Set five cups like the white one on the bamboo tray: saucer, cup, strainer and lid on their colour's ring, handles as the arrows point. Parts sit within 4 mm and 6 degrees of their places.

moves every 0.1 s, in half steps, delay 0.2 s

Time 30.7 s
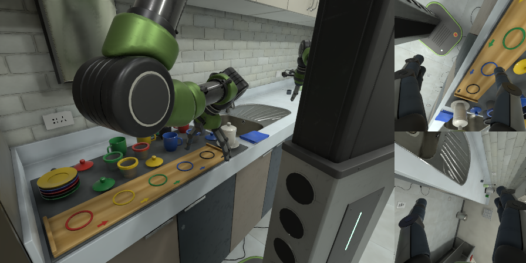C523 R626545510516552584510415551126t500425646i512574647m488574647e604531393 L507579395500600500410500544126t500575645i512426647m488426647e473513317

L505500486 B504501495
L506500489 B503501496
L504500491 B502501497
L504498491 B502501498
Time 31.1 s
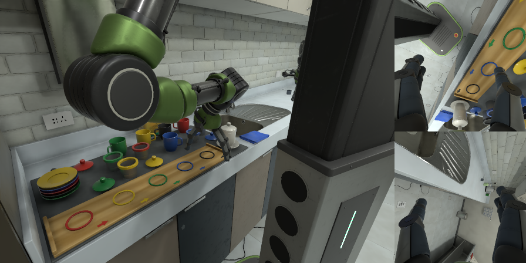C523 R627545511517552584510415551126t500425646i512574647m488574647e603531394 L507579395500600501410500544126t500575645i512426647m488426647e468513321

L503498492500498500500 B502501498
L504500495
hold
hold
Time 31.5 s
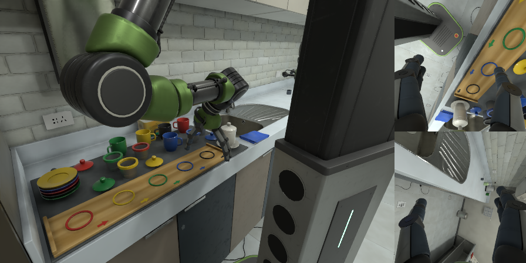C523 R627545511517552584511415551126t500425646i512574647m488574647e603531394 L507579395500600501410500543126t500575645i512426647m488426647e465512323

hold
L501500498
R501510498e500510500 L501510498e500510500
R500526500e500526500 L500526500e500526500
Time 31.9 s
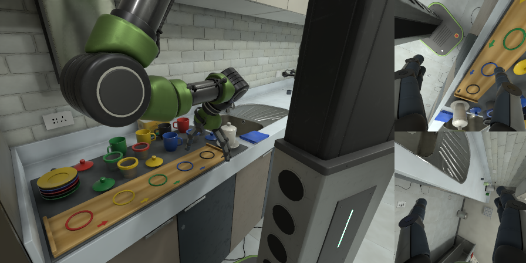C523 R627545511517552584511415551126t500425646i512574647m488574647e603531394 L507579394500600500410500543126t500575645i512426647m488426647e465513323

R500544500e500542500 L500544500e500542500
R500552500e500550500 L500552500e500550500
R501552498e500552500 L501552498e500552500
R501540498e500546500 L501540498e500544500
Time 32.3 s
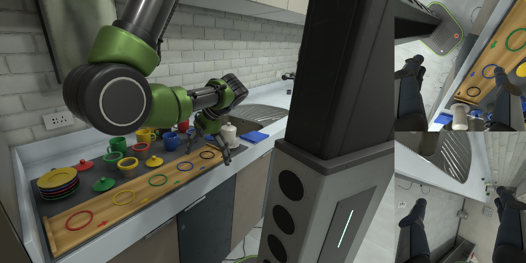C523 R627551511517552584511415551126t500425646i512574647m488574647e603536394 L507585394500600500410500543126t500575645i512426647m488426647e465518323

hold
hold
hold
hold
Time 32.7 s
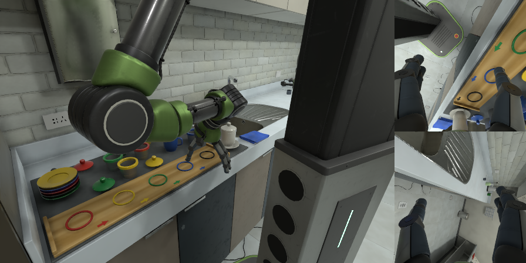C523 R627556511517552584511415551126t500425646i512574647m488574647e603542394 L507590394500600500410500543126t500575645i512426647m488426647e465524323

L489500502500492500500
L476500505500482500500
L451500509500464500500
L433500510500450500500
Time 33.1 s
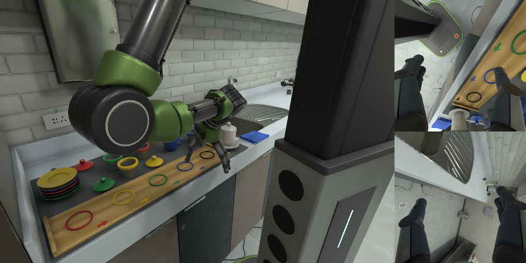C523 R627556511517552584511415551126t500425646i512574647m488574647e603542394 L505590395500600500408500540126t500575645i512426647m488426647e468524321

L418498514500438500500
L412498515502432501500
L404498516502426501500
L395500517500420503500
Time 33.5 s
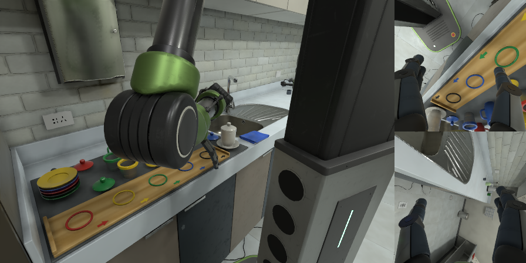C523 R627556511517552584511415551126t500425646i512574647m488574647e603542394 L495590396501600500401501513126t500575645i512426647m488426647e485524312

L387500518500416503500
L383500518500412503500
L383500518502410504500
L384500516505410506500
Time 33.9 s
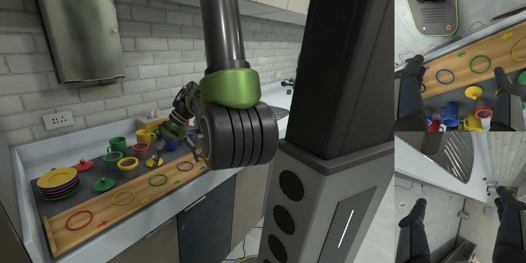C523 R627556511517552584511415551126t500425646i512574647m488574647e603542394 L475590400500600501408500462126t500575645i512426647m488426647e518532324

L388498514508410509500
L392498512515410514500
L397498511520410517500
L400500511526412522500
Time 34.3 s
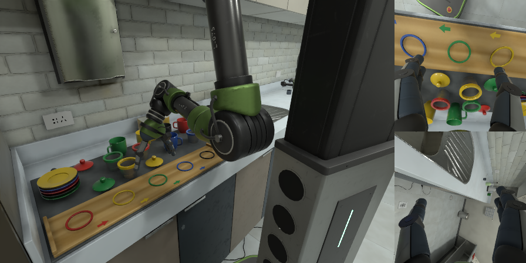C523 R627556511517552584511415551126t500425646i512574647m488574647e603542394 L456590402495600505440501420126t500575645i512426647m488426647e520539344

L404498509531412523500
L405500507533414522500
L409500505535414521500
L412500505535416516500
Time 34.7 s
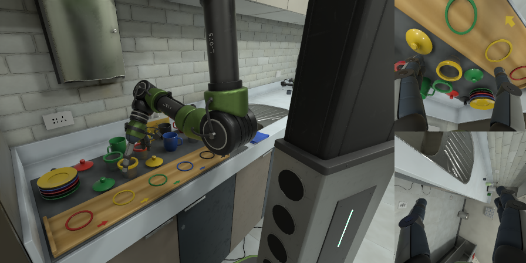C523 R627556511517552584511415551126t500425646i512574647m488574647e603542394 L439590404478596514486511402126t500575645i512426647m488426647e516542355

L415498504538416513500
L419498502540418507500
L421498499540418503500
L424500498538420499500
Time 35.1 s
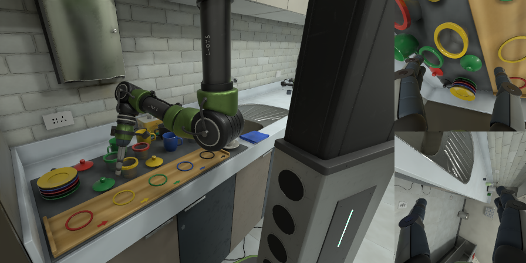C523 R627556511517552584511415551126t500425646i512574647m488574647e603542394 L423590406461590519532533411126t500575645i512426647m488426647e510543362

L427498498539420494500
L431498496539420491500
L435498494538422489500
L439498492538422486500
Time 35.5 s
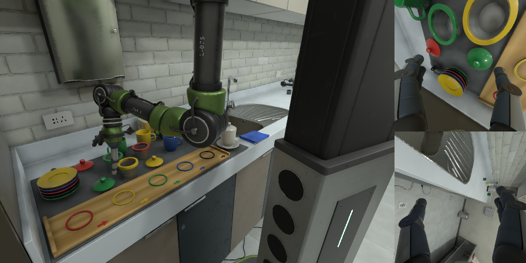C523 R627556511517552584511415551126t500425646i512574647m488574647e603542394 L412590406455587520564547440126t500575645i512426647m488426647e504543366

L443498493536422482500
L444498491535422479500
L447498491533422475500
L450496488530420473500
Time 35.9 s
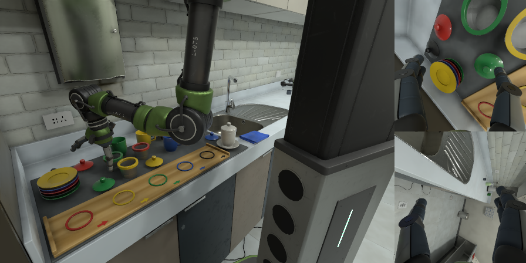C523 R627556511517552584511415551126t500425646i512574647m488574647e603542394 L401590405453587517586549486126t500575645i512426647m488426647e495543369

L452496487527420467500
L456496485522418464500
L459496485517418457500
L462496484511418456500
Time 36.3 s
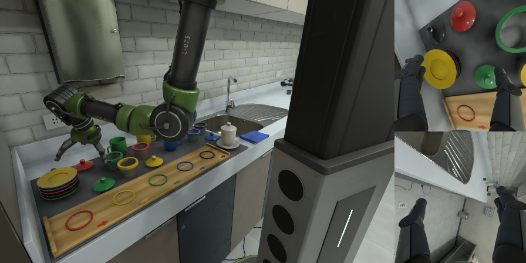C523 R627556511517552584511415551126t500425646i512574647m488574647e603542394 L392590403463592512586529541126t500575645i512426647m488426647e481540371

L465496484508420456500
L467498483504420458500
L470498483502418464500
L474496481500416470500
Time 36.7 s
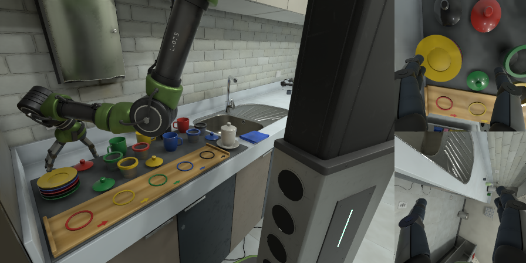C523 R627556511517552584511415551126t500425646i512574647m488574647e603542394 L386590400482598505566509574126t500575645i512426647m488426647e472537371

L475496479501412478500
L478498479501412486500
L479498477500410493500
L481498476500412497500
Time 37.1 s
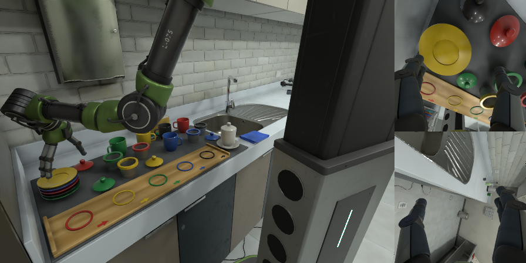C523 R627556511517552584511415551126t500425646i512574647m488574647e603542394 L381590397499600501517500599126t500575645i512426647m488426647e465535370

L482498477500414500500
L484500478500418500500
L486504482499428502500
L491512486499446502500
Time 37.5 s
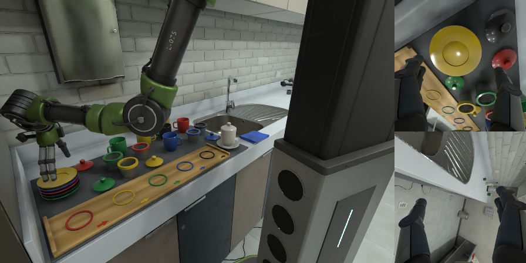C523 R627556511517552584511415551126t500425646i512574647m488574647e603542394 L378590393501600500467500594126t500575645i512426647m488426647e469537369

L494516491500464503500
L498512493
hold
hold
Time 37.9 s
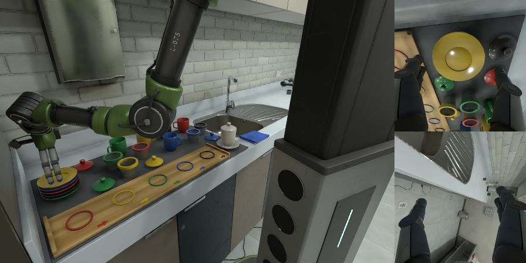C523 R627556511517552584511415551126t500425646i512574647m488574647e603542394 L376593391500600500444500583126t500575645i512426647m488426647e472538369

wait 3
L504498501
L506498502
hold
hold
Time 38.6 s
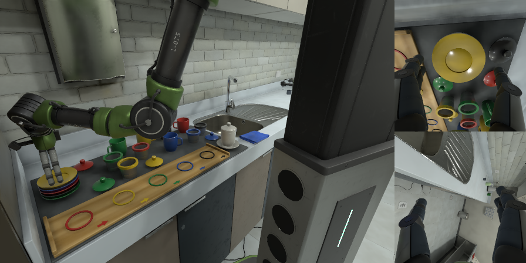C523 R627556511517552584511415551126t500425646i512574647m488574647e603542394 L376593391500600500443500582126t500575645i512426647m488426647e472538369

hold
L502514497
L505528494
L505536494
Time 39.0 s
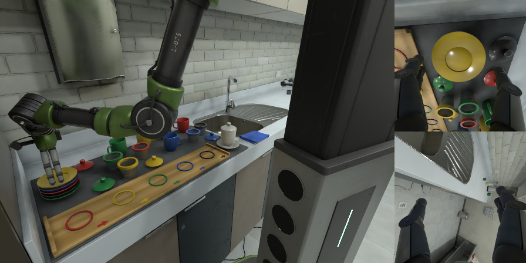C523 R627556511517552584511415551126t500425646i512574647m488574647e603542394 L377593391500600500443500582126t500575645i512426647m488426647e473538369

L504534495t500496500i500504500m500504500
L502522497t500488500i500512500m500512500
Lt500488500i500512500m500512500
Lt500489500i500511500m500511500
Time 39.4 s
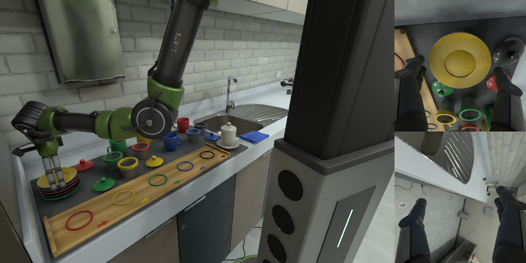C523 R627556511517552584511415551126t500425646i512574647m488574647e603542394 L377599390500600500443500582122t500570646i512431647m488431647e473538368

Lt500497500i500499500m500499500
Lt500494502i500503501m500503501
Lt500487503i500509502m500509502
Lt500484503i500515503m500515503
